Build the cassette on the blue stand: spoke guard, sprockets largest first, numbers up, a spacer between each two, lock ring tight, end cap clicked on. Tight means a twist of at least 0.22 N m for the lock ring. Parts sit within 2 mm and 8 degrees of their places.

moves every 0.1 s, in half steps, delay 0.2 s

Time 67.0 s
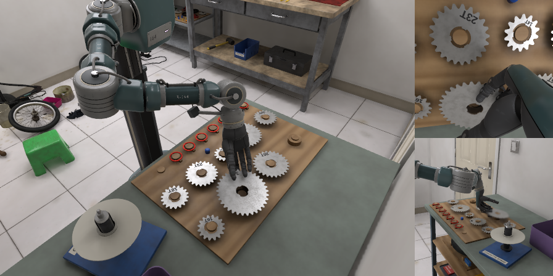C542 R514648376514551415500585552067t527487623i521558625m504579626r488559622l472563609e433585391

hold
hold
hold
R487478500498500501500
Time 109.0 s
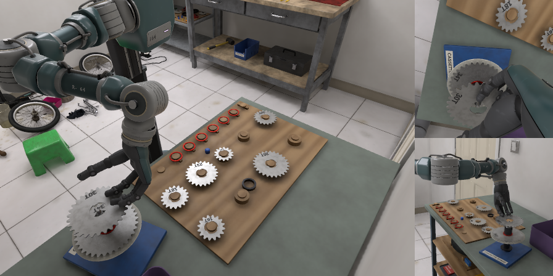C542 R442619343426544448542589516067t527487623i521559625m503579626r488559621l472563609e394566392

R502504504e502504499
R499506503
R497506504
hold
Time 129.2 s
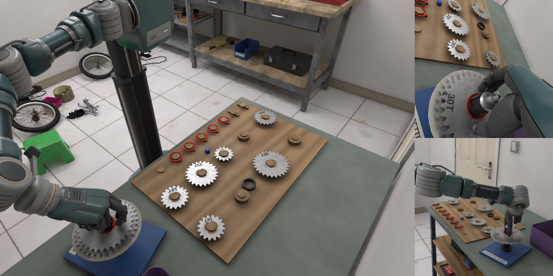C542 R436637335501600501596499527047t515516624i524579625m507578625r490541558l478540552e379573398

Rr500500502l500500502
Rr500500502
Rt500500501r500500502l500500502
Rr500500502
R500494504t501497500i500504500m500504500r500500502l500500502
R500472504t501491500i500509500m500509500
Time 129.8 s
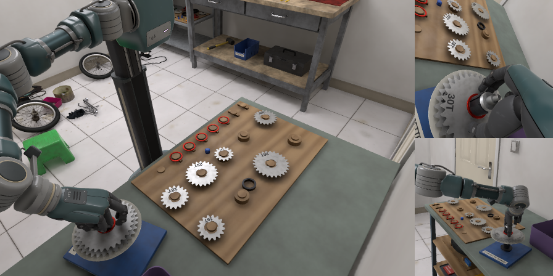C542 R436637335501600501596499527052t515512624i524579625m507579625r490540564l478539558e379573398

R501444506t500486499i500514500m500514500
R511420515t500485500i499514500m500516500
R530414526t500486499i500515500m500516500
R557436541500502500500
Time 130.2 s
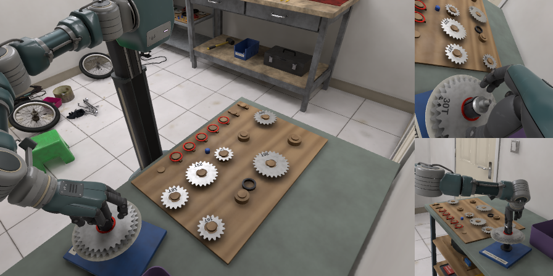C542 R437630335501600500596499527075t515501624i524591626m507591625r490540566l478539560e378573398

R581468552501504502500
R593494560501504502500i500501500
R594506562500504500500
R592516562500504500500
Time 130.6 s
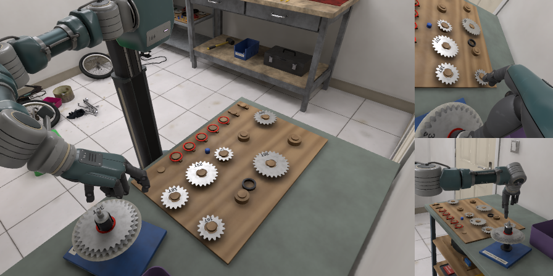C542 R448619342501600500597499525096t515490624i524603625m507604625r490540566l478539560e377571399

R591522561500504500500
R590528559500504500500
R590532559499504498500e534502484
R588534558499506498500e541500483
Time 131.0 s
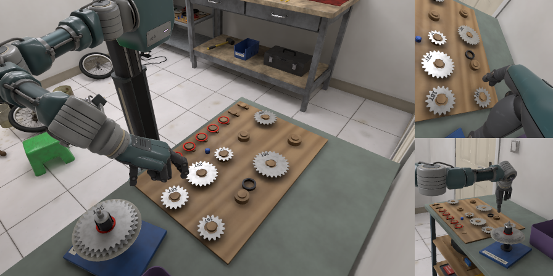C542 R470623356500600500598500522096t515490624i524603625m507604625r490540566l478539560e381572397

R588532558e547502482
R588534558500504500500e555508480
R589534557500506500500e562510481
R589532557500506500500e561506484
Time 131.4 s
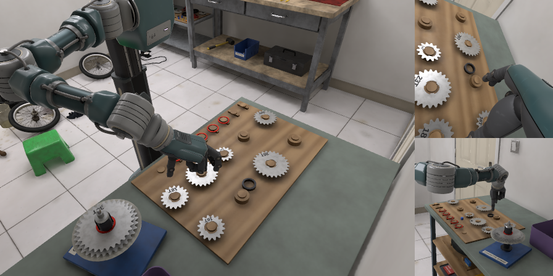C542 R488630368500600500598500519096t515490624i524603625m507604625r490540566l478539560e389572393

R588532560499504498500
R588534560499504498500
R588536558500504500500
R588534558500504500500
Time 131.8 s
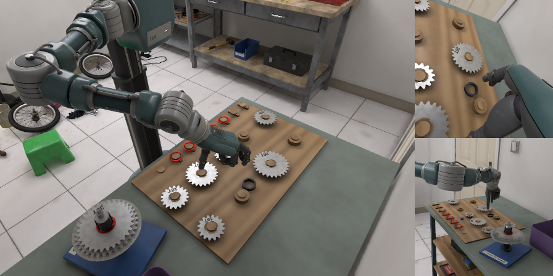C542 R507638379500600500599499516096t515490624i524603625m507604625r490540566l478539560e403574390

R588532558500504500500
R588532558498506501500e587510505
R584532555e587510510
R572526548499502498500e574506511
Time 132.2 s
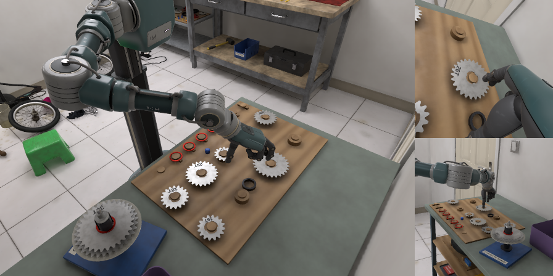C542 R526645391500600501599500513096t515490624i524603625m507604625r490540566l478539560e420577389

R553522537499502498500e559510512
R529508519
R509502509
hold
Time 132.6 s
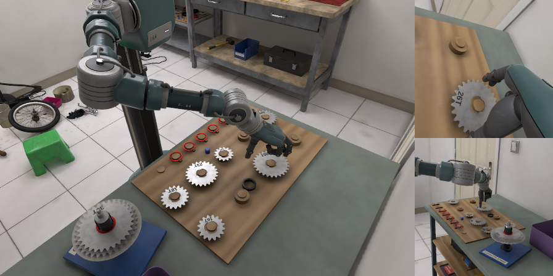C542 R540651400500600500599500511096t515490624i524603625m507604625r490540566l478539560e436578391

hold
hold
Ri499500500r500500501
Rt500499500i498501500m499501500r500497512l501499504
Rt500498500i498502499m498502500r498512541l501500525
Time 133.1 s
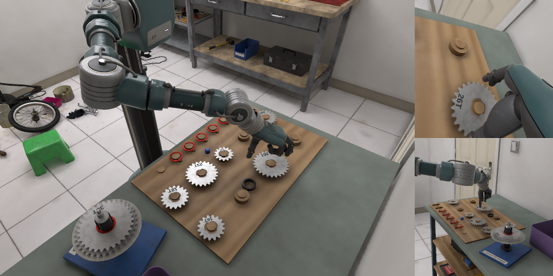C542 R540651400500600500599500511096t515490624i524603625m507604625r490540566l478539560e437579391

Ri498502499m498502500r497539553l497523546
Rm498502500r497565539l493554540
Rm499501500r500548516l493559517
Rr501525500l495542496
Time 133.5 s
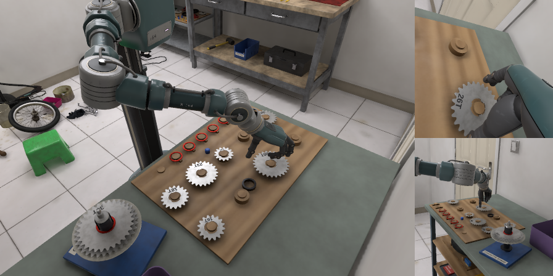C542 R540651400500600500599500511096t515488623i521602625m505606625r488563617l478549599e437579391

Rr500512498l500516494
Rt500502501i501509497m500510499l500507496
Ri501507498m500515496r498516495
Ri501507498m500514496r498515494l500502499
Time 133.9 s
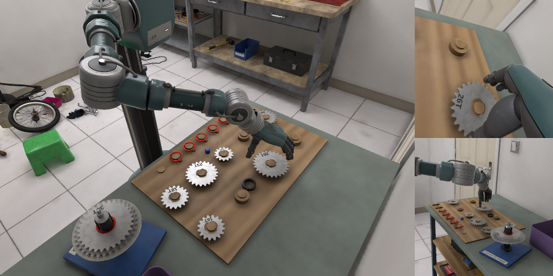C542 R540651400500600500599500511096t515488623i521603625m504607625r488604622l472601604e437579391

Ri501508496m500511496r499514494
Ri501508496m500507498
Rr500503498
Ri501506497
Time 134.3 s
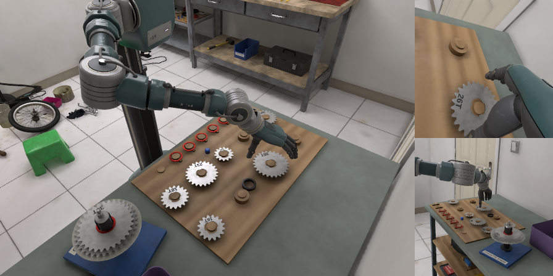C542 R540651400500600500599500511096t515490624i522611622m504624621r486622616l472604602e437579391

Ri501506497
Ri500506496
Ri500507496
Ri500506496
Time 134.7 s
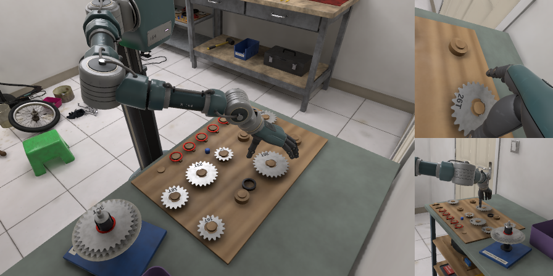C542 R540651400500600500599500511096t515490624i523618619m504627620r486623615l472604602e437579391

Ri501506496
hold
R499502503i500505497
R498522501i500505497
R499542498i500503498
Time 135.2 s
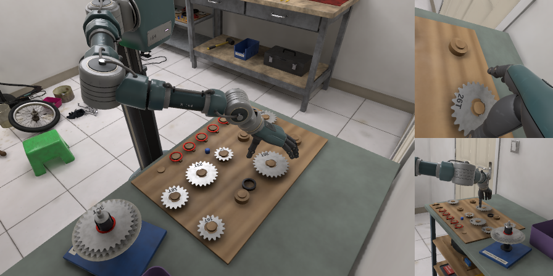C542 R540651400500600500599500511096t515490624i523621617m504627620r486623615l472604602e437579391

R500548500500502500500
R501540502
R499522503
R499506503
